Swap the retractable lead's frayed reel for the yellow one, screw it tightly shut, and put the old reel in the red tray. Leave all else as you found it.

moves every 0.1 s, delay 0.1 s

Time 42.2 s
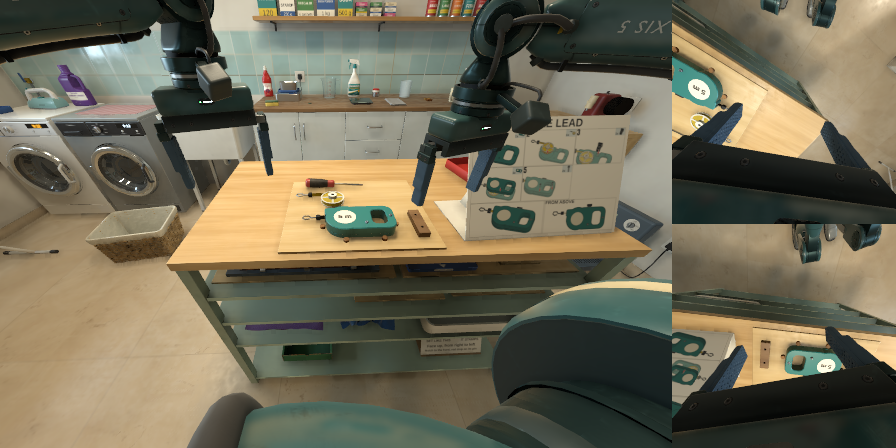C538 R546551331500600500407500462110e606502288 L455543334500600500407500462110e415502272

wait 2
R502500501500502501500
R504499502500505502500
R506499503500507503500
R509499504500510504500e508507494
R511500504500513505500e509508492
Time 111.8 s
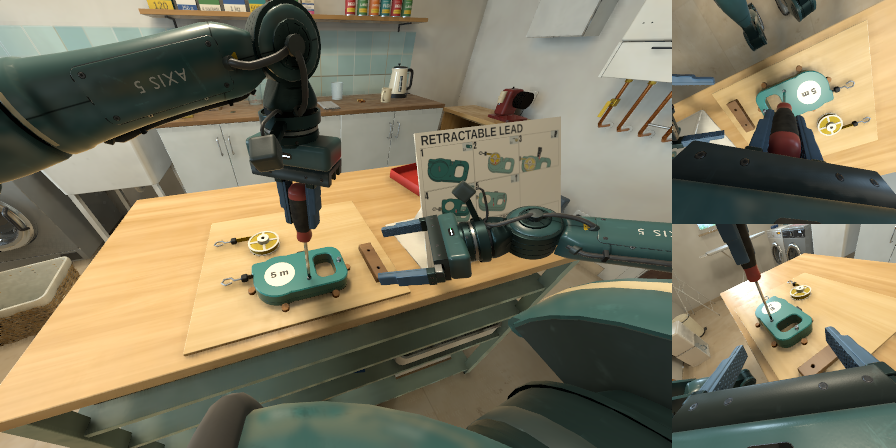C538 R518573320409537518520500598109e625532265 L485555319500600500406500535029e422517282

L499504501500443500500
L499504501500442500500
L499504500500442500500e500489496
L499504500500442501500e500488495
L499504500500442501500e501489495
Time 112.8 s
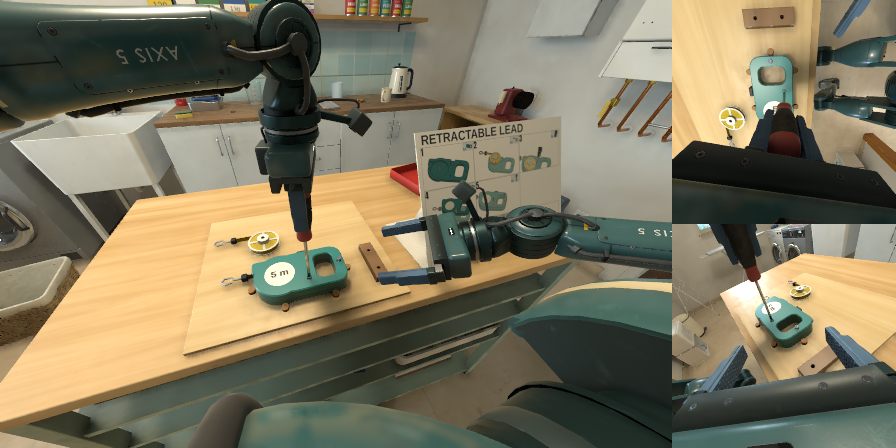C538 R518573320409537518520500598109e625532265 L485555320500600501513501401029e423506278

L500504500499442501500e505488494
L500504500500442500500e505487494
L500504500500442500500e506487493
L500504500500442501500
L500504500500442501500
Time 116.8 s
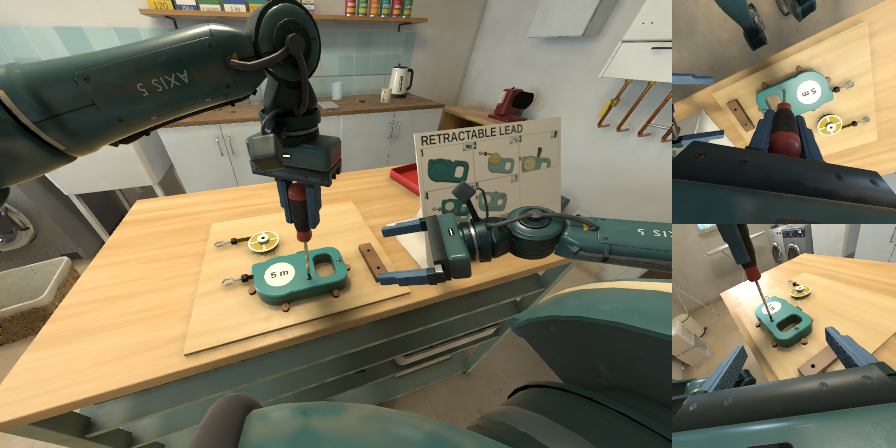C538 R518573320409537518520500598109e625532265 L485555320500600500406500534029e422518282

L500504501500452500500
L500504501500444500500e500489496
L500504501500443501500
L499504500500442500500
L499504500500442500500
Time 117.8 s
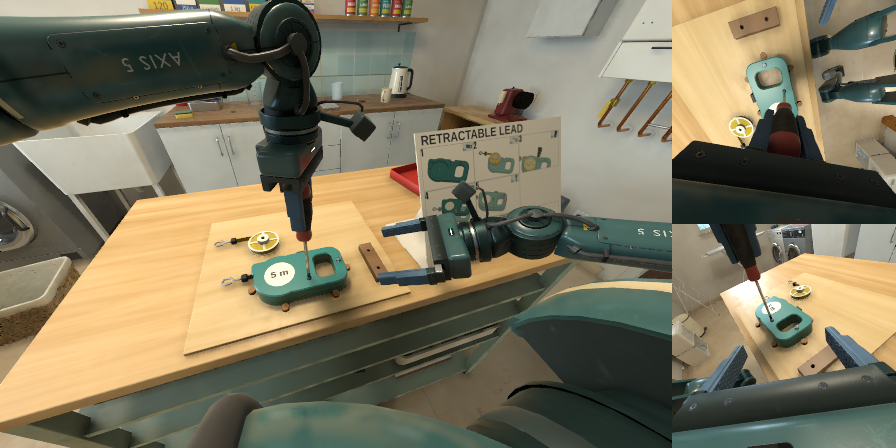C538 R518573320409537518520500598109e625532265 L485555320500600500491500400029e423509279

L500504500500442500500e503486493
L500504500500442500500e504487494
L500504500500442500500e505487494
L500504500500442500500
L500504500500442501500
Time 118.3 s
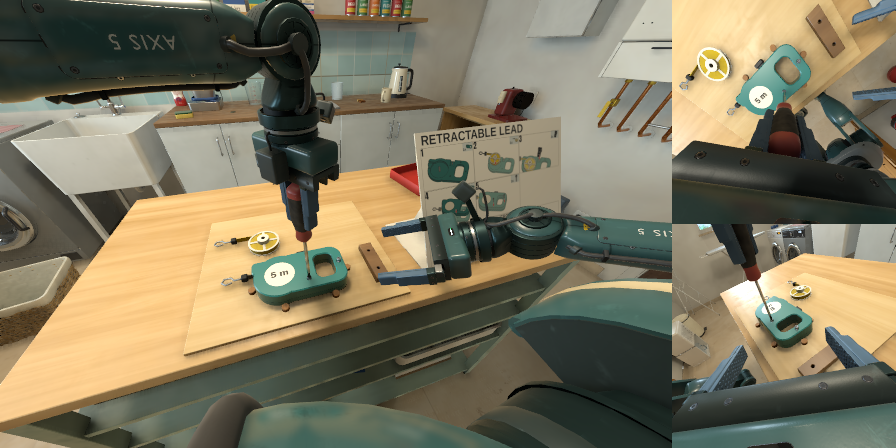C538 R518573320409537518520500598109e625532265 L485555320500600500583500445029e424501275

L500504500500442501500
L500504500500442500500
L500504500500442500500
L500504500500442501500e512485491
L500504500500442501500e514484490
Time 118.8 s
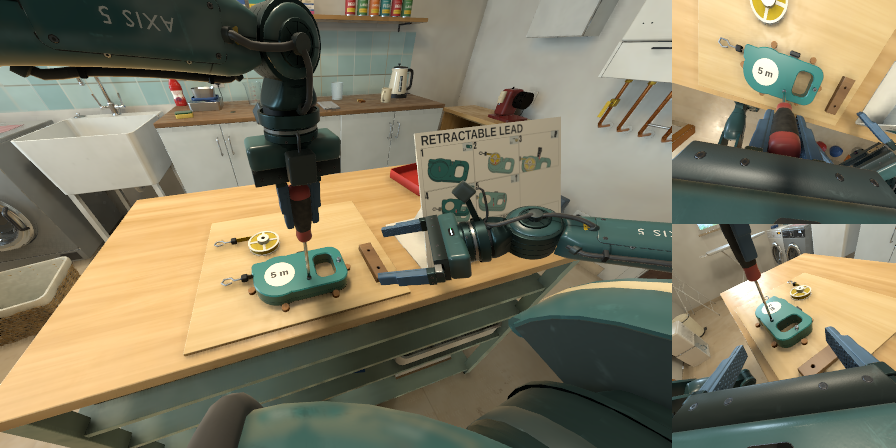C538 R518573320409537518520500598109e625532265 L485555319500600500589500547029e427495271

L500503500500446501500e512486491
L500499500500469500500
L500495500500498500500
L500494500500526500500
R500500500 L500496500500546500500
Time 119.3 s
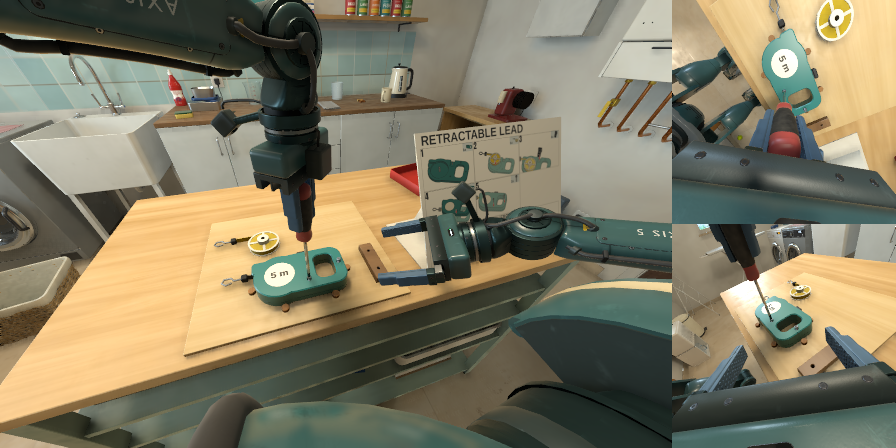C538 R518574320409537518520500598109e625532265 L485554319500600500542500591029e431489268

L499500501500554500500
L499500501500555500500
L500500500500556500500e493512507
L500500500500556500500
L500500500500556500500
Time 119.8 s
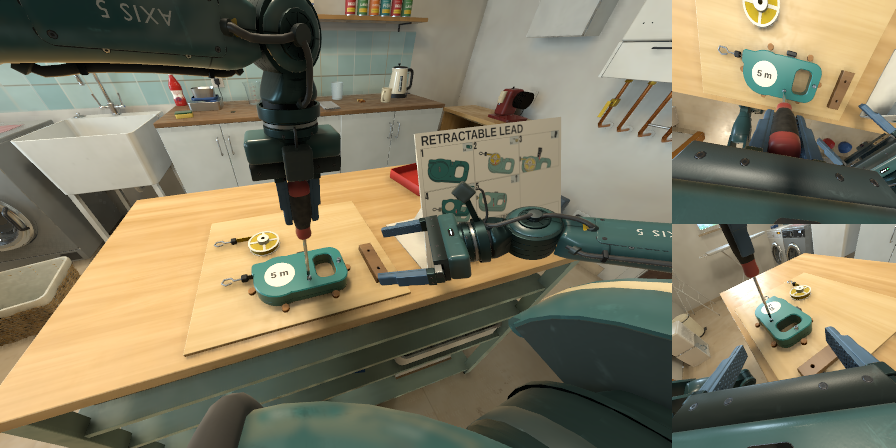C538 R518574320409537518520500598109e625532265 L485553319500600500599500517029e427496272

L500500500500555500500
L500500500500555500500
L500500500500556500500
L500500501500556500500
L500500501500556500500e499510505
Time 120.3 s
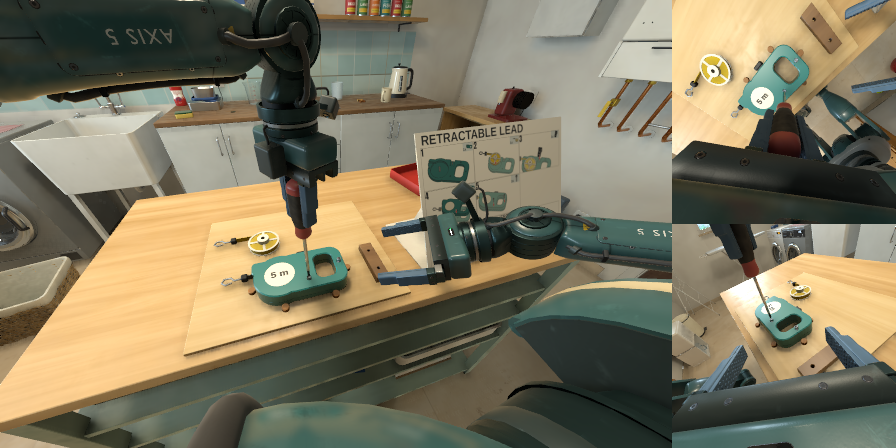C538 R518573320409537518520500598109e625532265 L485553319500600501564500423029e423504276

L500500500500556500500
L500500500500556500500
L500500500500556500500
L500500500499556501500
L501500500500556501500
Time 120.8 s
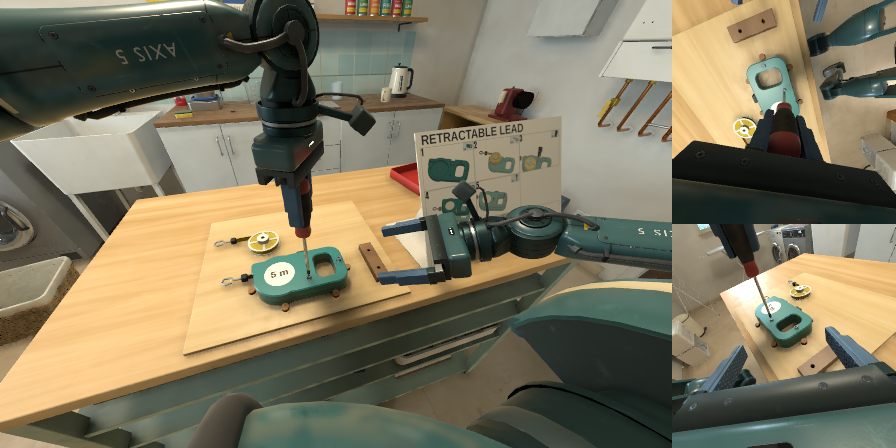C538 R518573320409537518520500598109e625532265 L485553320500600501464501407029e422510279

L501500500500556500500
L500500500500556500500e499507503
L500500500500556500500
L500500499500556500500e500502501
L501501499499553500500e501497499
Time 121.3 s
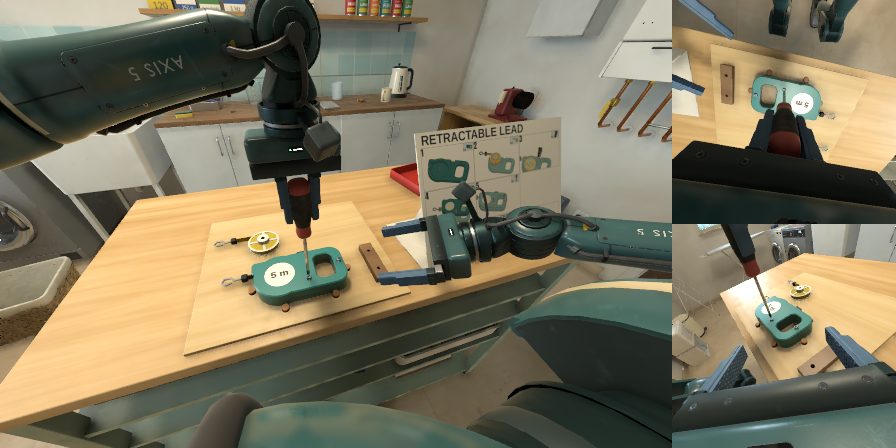C538 R518574320409537518520500598109e625532265 L485553320500600501401500484029e422515281

L500504500500533500500
L500508500500512500500
L500507500
hold
hold
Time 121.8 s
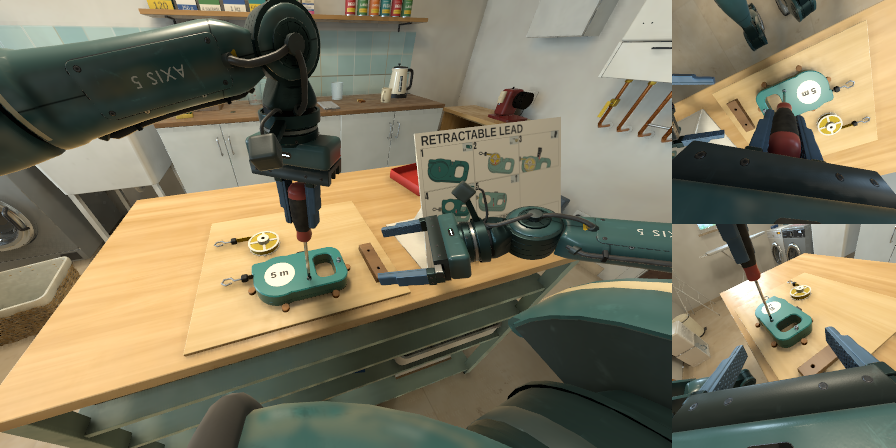C538 R518573320409537518520500598109e625532265 L485555320500600500406500535029e422515281

L500504501500476500500
L500504500500452500500
L500504500500443500500
L500504500500442500500e500489495
L500504501500442500500e501488495
